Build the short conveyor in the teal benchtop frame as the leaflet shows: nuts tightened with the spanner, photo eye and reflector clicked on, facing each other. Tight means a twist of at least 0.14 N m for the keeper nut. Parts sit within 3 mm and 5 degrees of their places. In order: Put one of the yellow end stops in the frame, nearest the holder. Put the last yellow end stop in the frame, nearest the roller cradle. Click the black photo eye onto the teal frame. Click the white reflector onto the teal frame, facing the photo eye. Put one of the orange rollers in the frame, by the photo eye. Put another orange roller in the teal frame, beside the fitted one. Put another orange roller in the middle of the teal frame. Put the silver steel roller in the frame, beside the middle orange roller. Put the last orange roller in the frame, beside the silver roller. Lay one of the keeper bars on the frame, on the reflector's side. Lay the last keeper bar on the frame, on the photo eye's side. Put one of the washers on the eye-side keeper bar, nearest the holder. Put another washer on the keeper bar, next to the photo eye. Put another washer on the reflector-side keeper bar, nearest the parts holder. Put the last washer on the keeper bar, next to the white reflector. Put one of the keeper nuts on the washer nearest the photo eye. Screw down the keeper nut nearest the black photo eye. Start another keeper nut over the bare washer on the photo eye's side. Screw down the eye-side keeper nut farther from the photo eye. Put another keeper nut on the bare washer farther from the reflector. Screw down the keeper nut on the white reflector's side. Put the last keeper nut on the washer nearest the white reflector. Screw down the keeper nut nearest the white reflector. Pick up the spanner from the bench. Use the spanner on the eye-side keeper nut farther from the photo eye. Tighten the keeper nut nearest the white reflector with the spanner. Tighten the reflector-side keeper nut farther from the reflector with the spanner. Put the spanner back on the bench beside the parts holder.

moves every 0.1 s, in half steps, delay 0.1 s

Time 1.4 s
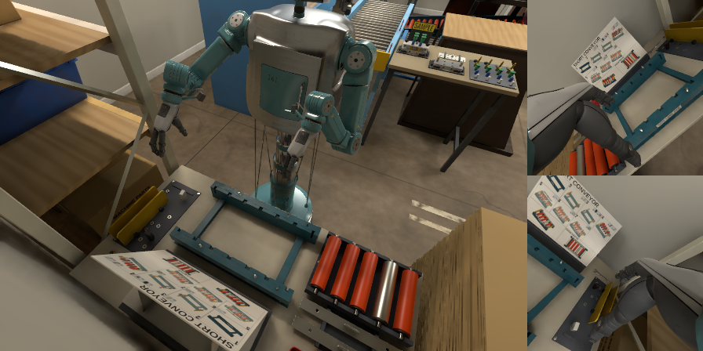C550 R424646410500600500449500414096t515488623i521606624m504606625e424636491 L527660399500600500551500586096t515512623i521394624m504394625e583667438

hold
L497500500
L492496499497506500500
L479490496494514499500e501492479
L465484495492524499500e502486465
L455480495487532500500e501480453
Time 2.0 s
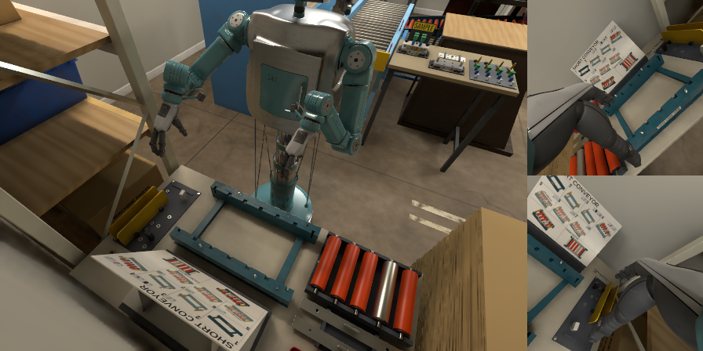C550 R424646410500600500449500414096t515488623i521606624m504606625e424636491 L525660399500600498555502583096t515512623i521394624m504394625e583666436

L445476498486540499500e500472443
L439474501485546497500e502462432
L439476501483550495500e505452427
L443482502485554491500e508444421
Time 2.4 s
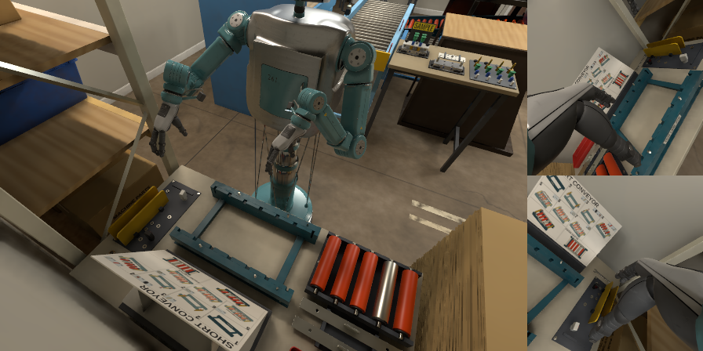C550 R424646410500600500449500414096t515488623i521606624m504606625e424636491 L514655398500599488576508565096t515512623i521394624m504394625e583660424

L451486503487554487500e512432419
L462490500489552486500e517420422
L475496494493548485500e523412427
L492500486498540481500e528406433
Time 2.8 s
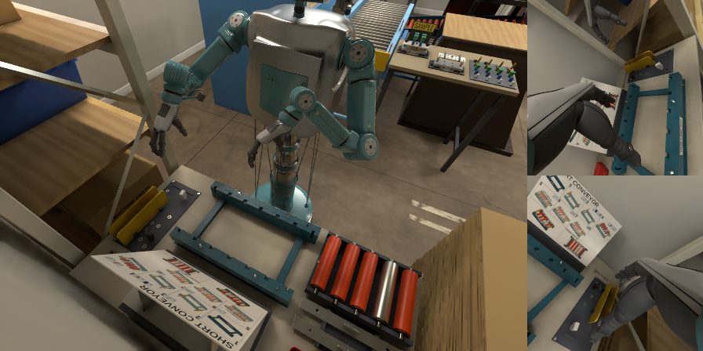C550 R424646410500600500449500414096t515488623i521606624m504606625e424636491 L504652398502597477595505531096t515512623i521394624m504394625e584646407

L507502477502532480500e535400441
L519498466507524484500e541396452
L530492458510514487500e545398464
L537486450514504492500e550402475
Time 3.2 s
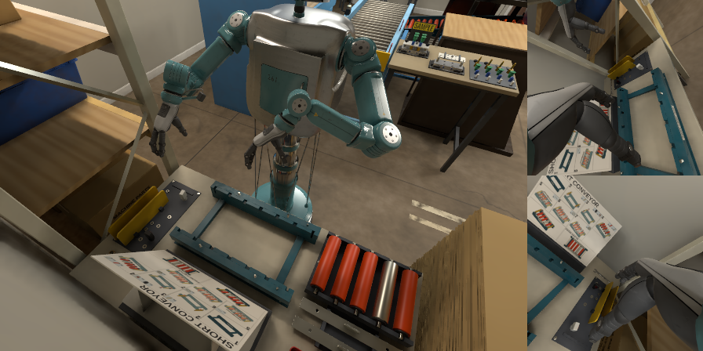C550 R424646410500600500449500414096t515488623i521606624m504606625e424636491 L504652393510596475599491506096t515512623i521394624m504394625e591626395

L541478446515498496500e551410487
L543470445516492500500e550416495
L543466445515486506500e549428504
L540462445516484510500e546440509
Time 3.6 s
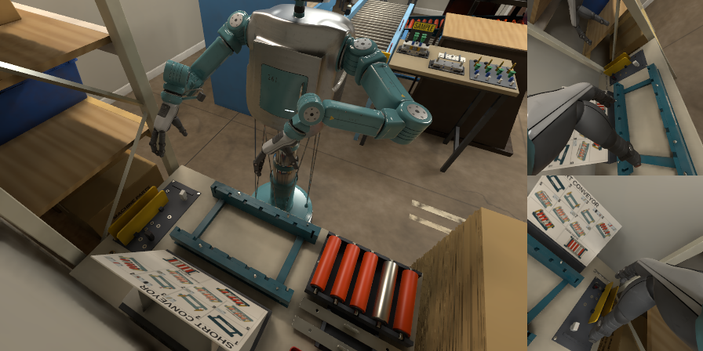C550 R424646410500600500449500414096t515488623i521606624m504606625e424636491 L513648383514598485599487505096t515512623i521394624m504394625e601606391

L537460450513482513500e544450513
L532462456510482512500e537458514
L527466463508484514500e535468515
L522472470507488512500e528478513
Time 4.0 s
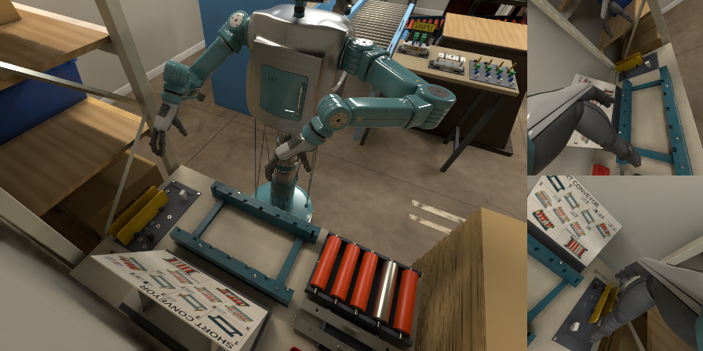C550 R424646410500600500449500414096t515488623i521606624m504606625e424636491 L520640373507600496598494517096t515512623i521394624m504394625e610595394

L517480476505490509500e520484509
L510486487502494506500
L503494495
L502498499
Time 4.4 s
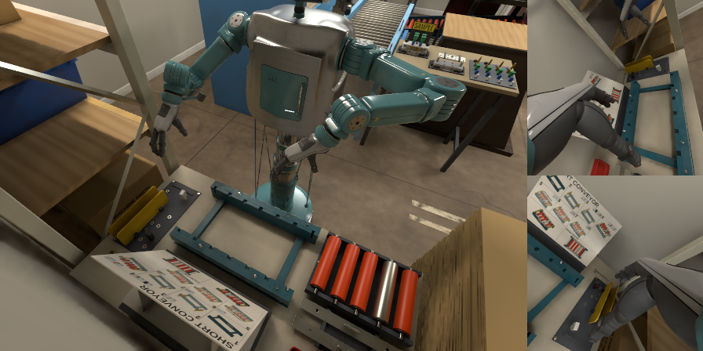C550 R424646410500600500449500414096t515488623i521606624m504606625e424637491 L524635368500600500597500524096t515512623i521394624m504394625e615592396

hold
hold
hold
B501503506
B502511517
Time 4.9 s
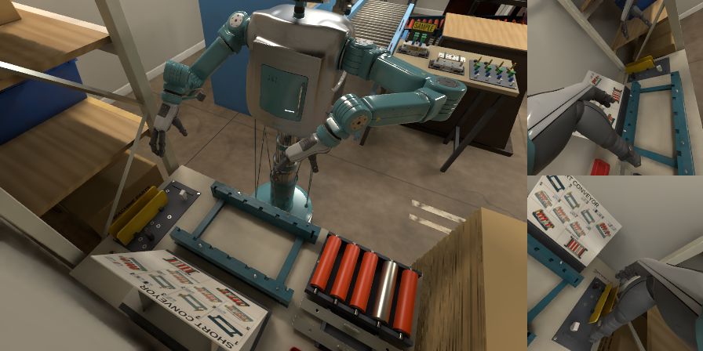C550 R424646410500600500449500414096t515488623i521606624m504606625e424636491 L524635367500600500597500524096t515512623i521394624m504394625e615592396

B504520531
B506528544
B507535555
B508540564
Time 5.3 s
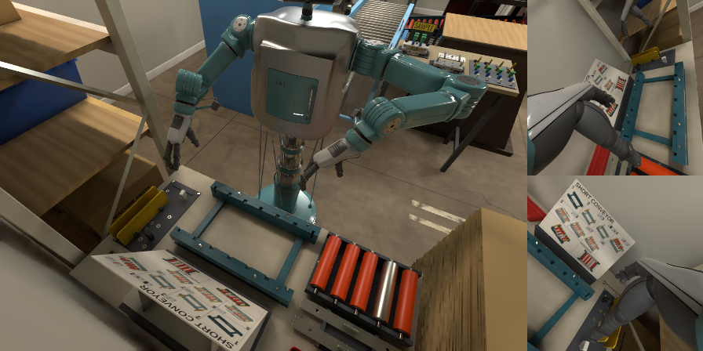C550 R441646392500600500458500409096t515488623i521606624m504606625e431636476 L545635361500600500594500534096t515512623i521394624m504394625e630592398

B508544570
B508546573
B508546572
B508544569
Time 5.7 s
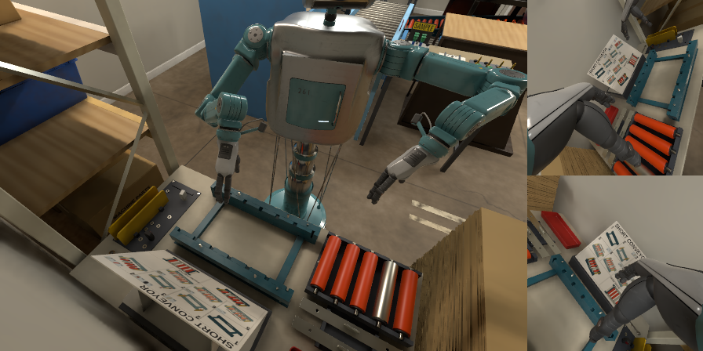C550 R483646362500600500479500402096t515488623i521606624m504606625e453636443 L591635354500600500584500554096t515512623i521394624m504394625e664592408

B507540564
B507534556
B506528545
B504520533
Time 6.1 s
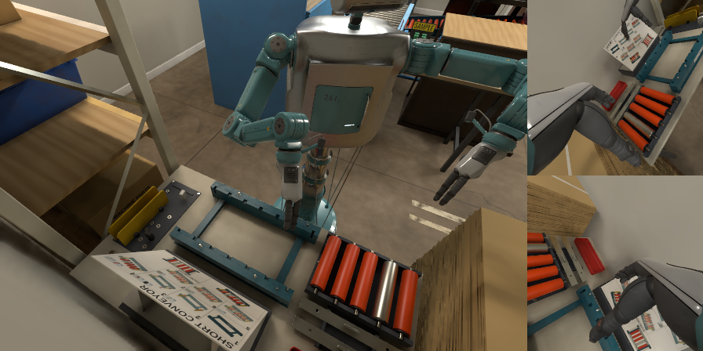C550 R523646344500600500497500400096t515488623i521606624m504606625e480636417 L631635356499600500573501568096t515512623i521394624m504394625e694592424

B502511519
hold
hold
hold
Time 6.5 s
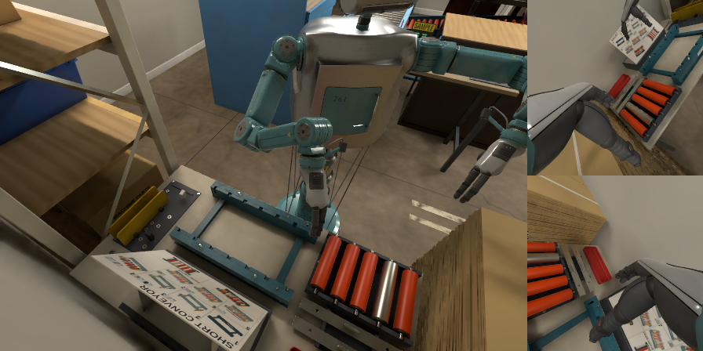C550 R533646341500600500502500400096t515488623i521606624m504606625e490636410 L641635358500600500570501572096t515512623i521394624m504394625e703592431

hold
hold
hold
hold
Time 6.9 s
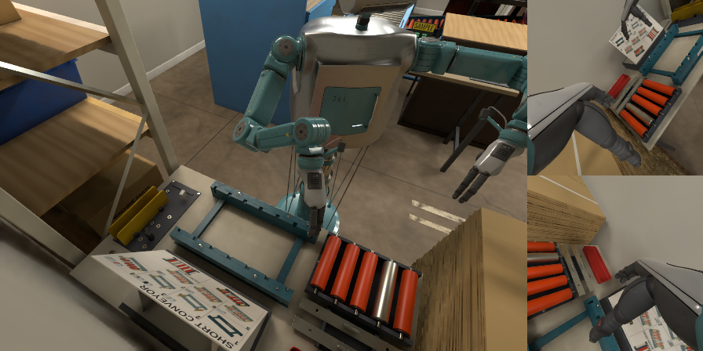C550 R533646341500600500502500400096t515488623i521606624m504606625e490636410 L640635358500600500570500572096t515512623i521394624m504394625e702592431

hold
R497500500
R492500499500502500500
R478502498498506501500e480492504
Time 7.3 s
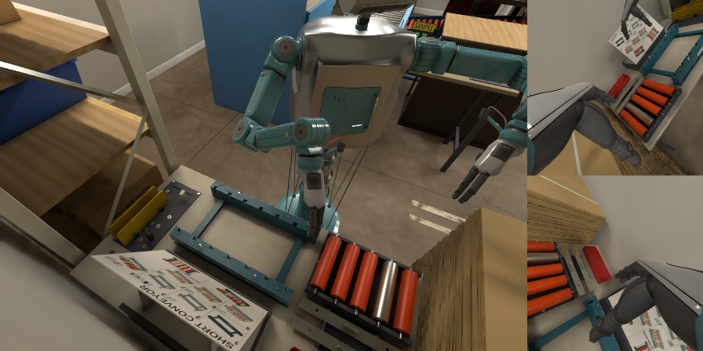C550 R532646341500600500502500400096t515488623i521606624m504606625e490636410 L640635358500600500570500572096t515512623i521394624m504394625e702592431

R461504496498510504500e465484508
R445504496498514504500e455478511
R433504497498516504500e444472517
R420506500498520504500e436468523
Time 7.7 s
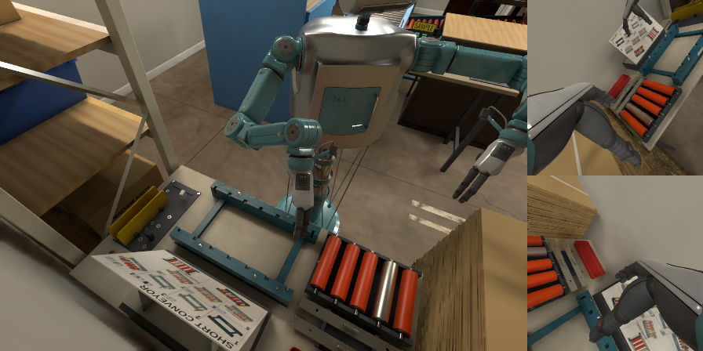C550 R523646340497600499494499400096t515488623i521606624m504606625e483634412 L640635358500600500570500572096t515512623i521394624m504394625e703592431

R404506503498524504500e431460530
R393506507500528503500e425452538
R380504514500532503500e424448546
R370502523498534501500e424446556
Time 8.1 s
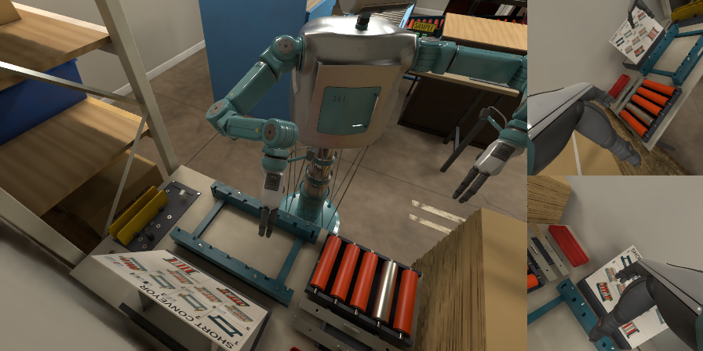C550 R502648341494600499475498403096t515488623i521606624m504606625e469625418 L640635358500600500570500572096t515512623i521394624m504394625e703592431

R363500531498538501500e426444567
R357498543497540500500e433438572
R355496553497544497500e437436584
R355494566497546497500e448438585
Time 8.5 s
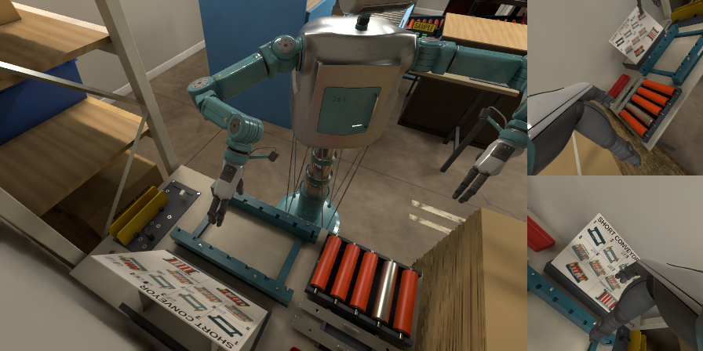C550 R473648349494600499449496414096t515488623i521606624m504606625e453613432 L640635358500600500570500572096t515512623i521394624m504394625e703592431

R360492575496546495500e458440591
R366490582495546494500e466442592
R375490588494548492500
R388490590492546493500
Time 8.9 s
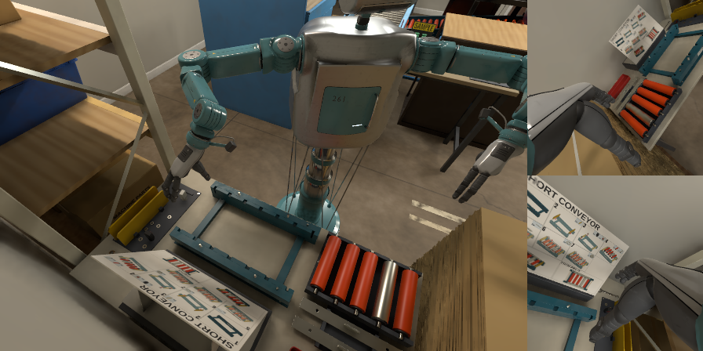C550 R444646365498600497423497436096t515488623i521606624m504606625e444600451 L640635358500600500570500572096t515512623i521394624m504394625e703592431

R402490589492542493500
R415490586492540493500e498468577
R429490581492536493500e503476567
R443492569493530495500
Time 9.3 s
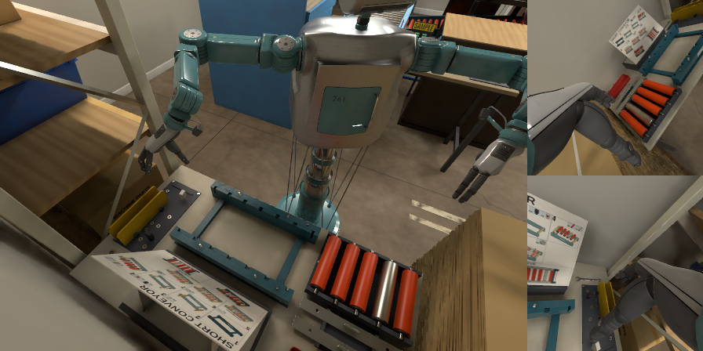C550 R424644384501600491407498463096t515488623i521606624m504606625e442591469 L640635358500600500570500572096t515512623i521394624m504394625e703592431

R457494558496524495500
R470496542497518497500
R482498525497512497500
R493500511
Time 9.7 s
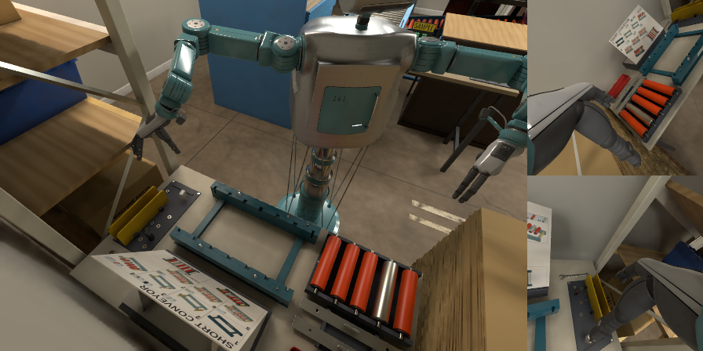C550 R416643395503599487402500478096t515488623i521606624m504606625e443587479 L640635358500600500570500572096t515512623i521394624m504394625e703591431

hold
hold
hold
R499504498 L500504500e500512500
R499514498e502506499 L500516500e500534497
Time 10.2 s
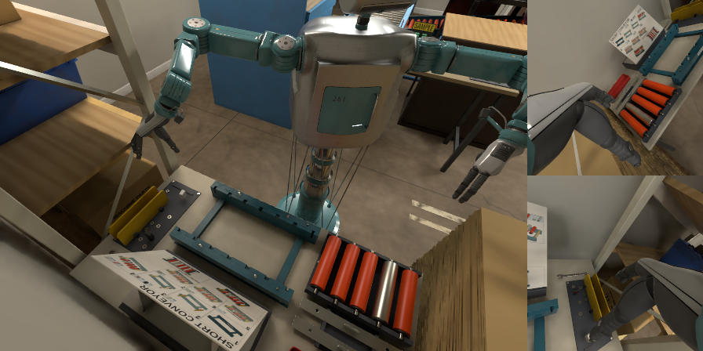C550 R416643395503599486402500480096t515488623i521606624m504606625e444587480 L640635358500600500570500572096t515512623i521394624m504394625e702591431

R500528500e503512497 L500530500e501554494
R500540500e503522497 L502540499e501568494
R502548499e503526495 L500548497e501570494
R500554500e503528495 L499556498e501572494
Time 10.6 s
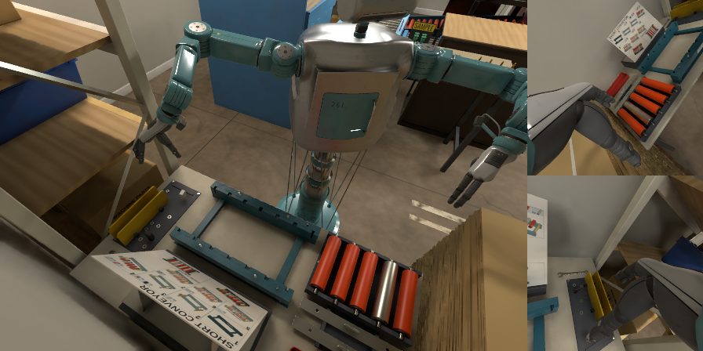C550 R415650395503599487402500480096t515488623i521606624m504606625e444589480 L640642358500600500570500572096t515512623i521394624m504394625e703602430

R500554500e503530495 L498554501e501568494
R500546500e503532495 L500548500e501562494
R500546500e503532495 L502546499e501560494
R500546500e503532495 L500546500e501558494
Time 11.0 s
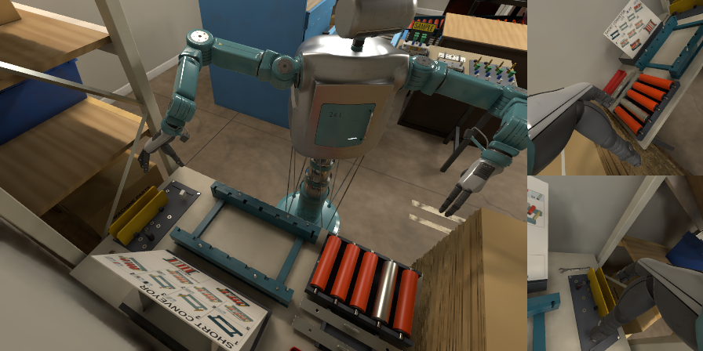C550 R416660395503599487402500480096t515488623i521606624m504606625e445596479 L640653358500600500570500572096t515512623i521394624m504394625e703616429

R500544500e503532495 L500544500e501556494
R500542500e503530495 L500540500e501554494
R500538500e505528496 L500538500e501550494
R500538500e505528496 L500538500e501550494
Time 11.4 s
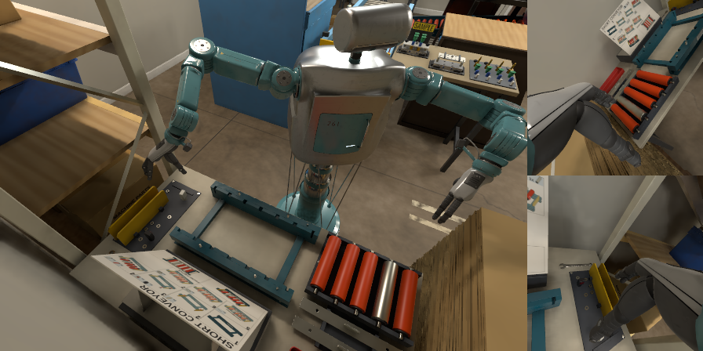C550 R415670395503599487402500480096t515488623i521606624m504606625e446602478 L640662358500600500570500572096t515512623i521394624m504394625e703628428

R500540500e505526493 L500542500e501552494
R500538500e506526495 L500540500e499552493
R500538500e506526495 L500538500e499554493
R500536500e507524497 L498534501e499554493
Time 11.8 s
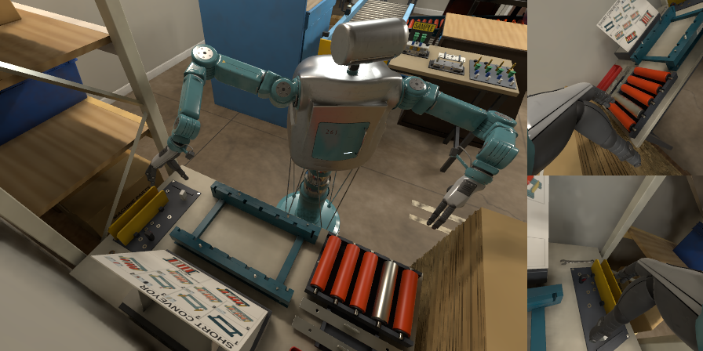C550 R416678395503599487402500480096t515488623i521606624m504606625e447608477 L640670358500600500570500572096t515512623i521394624m504394625e703639427

R498526501e509520498 L498524501e500550490
Re507508499 L501512502e498536491
R501502502 L501502502
hold
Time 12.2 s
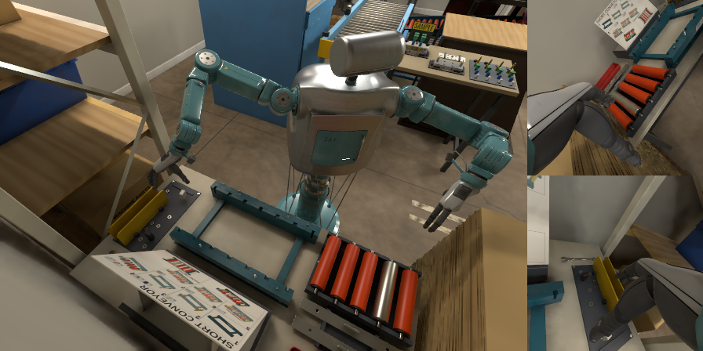C550 R415682395503599486402500480096t515488623i521606624m504606625e448612476 L640674358500600500570501572096t515512623i521394624m504394625e703649425

hold
hold
R490488498500504500500t500501500i500499500m500499500
R478478495498510501500t500506501i500494501m500493500
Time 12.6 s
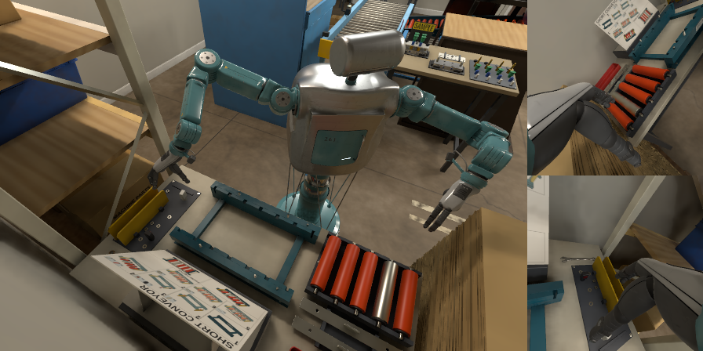C550 R415682395503599487402500480096t515488623i521606624m504606625e448611476 L640674358500600500570500572096t515512623i521394624m504394625e703649425

R458500490496522501500t500511501i500489501m500488500
R443534484494532499500t500515501i500486501m500488500
R437550482494538499500t500513500i500488500m500488500
R435552483494538502500t500512500i500489500m500488500
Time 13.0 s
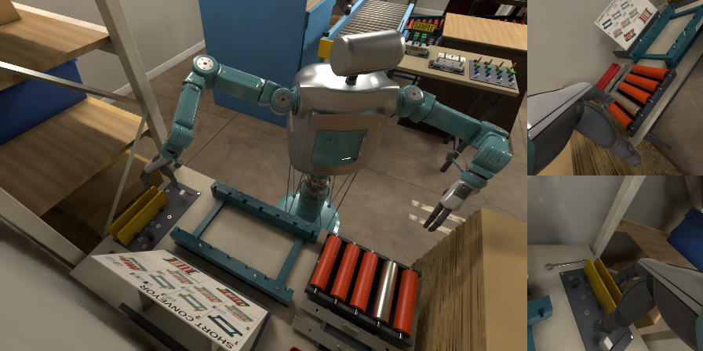C550 R406684393501599483400500497077t515501625i521592626m504594625e446615472 L640674358500600500570500572096t515512623i521394624m504394625e703649425

R435550483493538503500t500513500i500489500m500488500
R434552482493540503500t500513500i500488500m500488500
R434552482493540503500t500511500i500488500m500488500
R435552483495538504500t500510500i500488500m500488500
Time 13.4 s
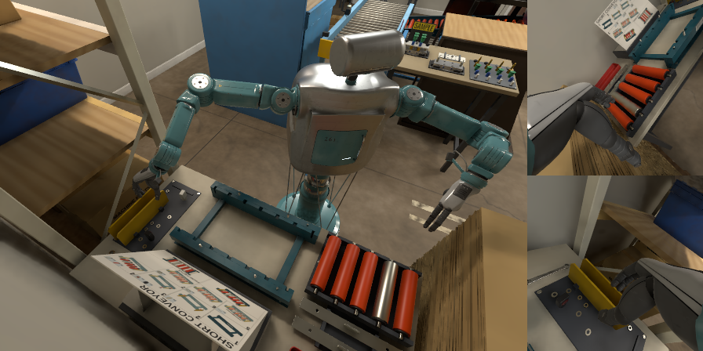C550 R392695389494598479403500526047t515516624i521578626m504579625e443627461 L640674358500600500570500572096t515512623i521394624m504394625e703649425

R445548486495534504500t500509500i500494500m500495500
R457546488495528504500t500502500i500495500m500495500
R474540493498516504500t500503500m500496500
R487534497500506503500t500505499i500494499m500497499
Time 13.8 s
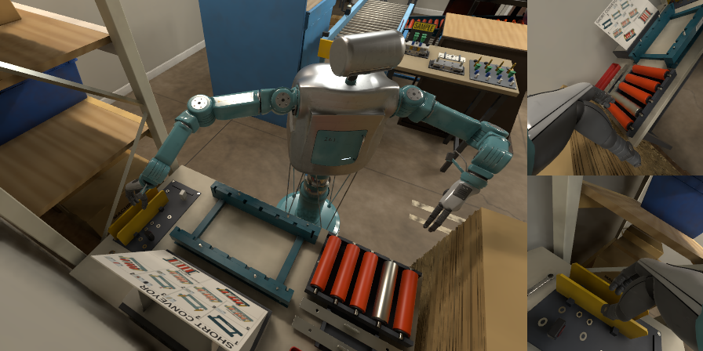C550 R381705386488597478412500547030t515524625i521569626m504570625e443641449 L640674358500600500570500572096t515512623i521394624m504394625e703649425

R496520498t500501500i500499500m500498500
R499508498t500501500
hold
hold
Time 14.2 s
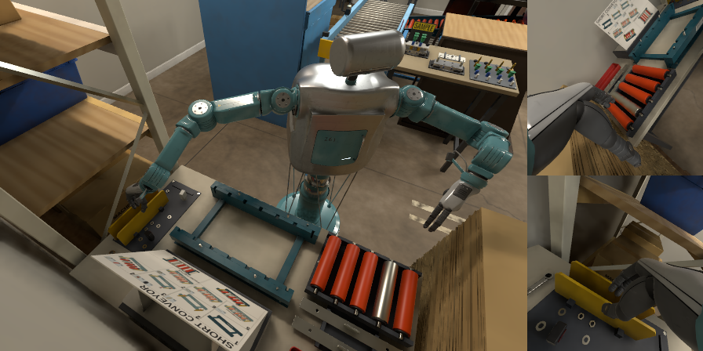C550 R380709386487597478412499548026t515526624i521567626m504567625e444644446 L640674358500600500570500572096t515512623i521394624m504394625e703649425

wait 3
R500514500
R499530498497498500500
R499538498
R498534501t500503500i500496500m500497500
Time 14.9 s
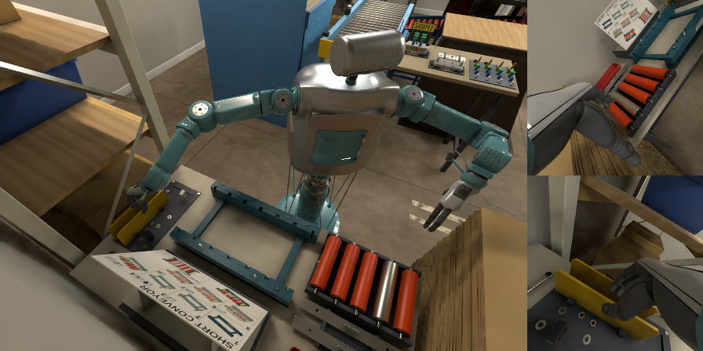C550 R380712386487597477412499547026t515527624i521567626m504567625e444645446 L640674358500600500570500572096t515512623i521394624m504394625e703649425

R500528500t500505500i500494500m500495500
R500522500i500494500m500495500
R500514500t500504500i500494500m500495500
Rt500504500i500494500m500495500
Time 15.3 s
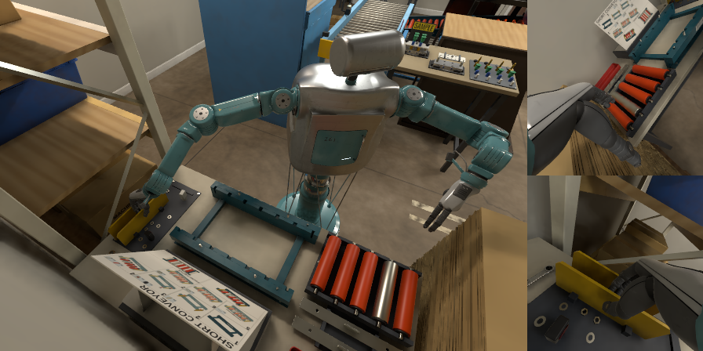C550 R380718386487596477412500547017t515530624i521562626m504563625e445648444 L640675358500600500570500572096t515512623i521394624m504394625e703649425

Rt500504500i500494500m500495500
Rt500504500i500493500m500494500
Rt500504500i500493500m500494500
Rt500505500m500494500
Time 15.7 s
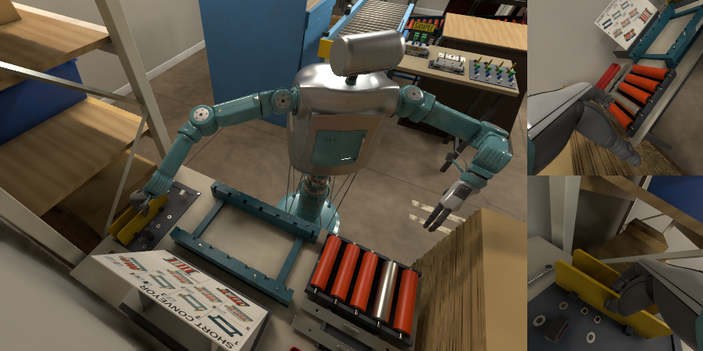C550 R380718386487596477412500547006t515535624i521555626m504557626e445649444 L640674358500600500570500572096t515512623i521394624m504394625e703649425

Rt500507497i499493497m500498498
Rt502523490i498484493m500494496
Rt505537480i498476487m501490493
Rt506541477i499475485m501490494
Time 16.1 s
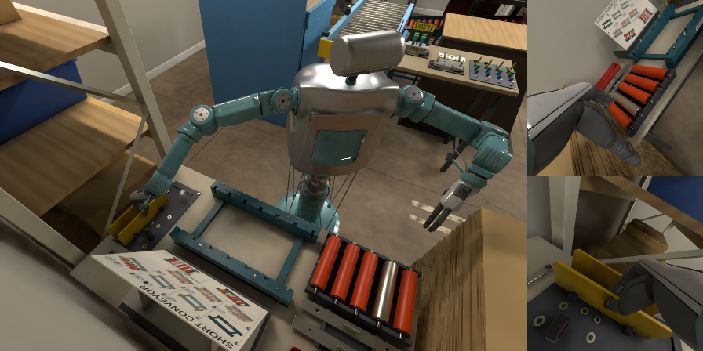C550 R380718386487596477412500547002t515535624i520550625m504552624e445649444 L640675358500600500570500572096t515512623i521394624m504394625e703649425

Rt507542477i500473485m501489495
Rt506540478
hold
Ri497471484m498488493
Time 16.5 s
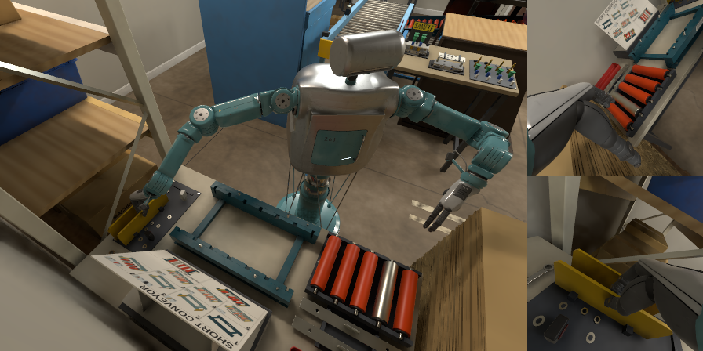C550 R380719386487596477412500547000t516538624i521552626m507552625e445649444 L640674358500600500570500572096t515512623i521394624m504394625e703649425

hold
hold
R500474497 L500500500
R502450499
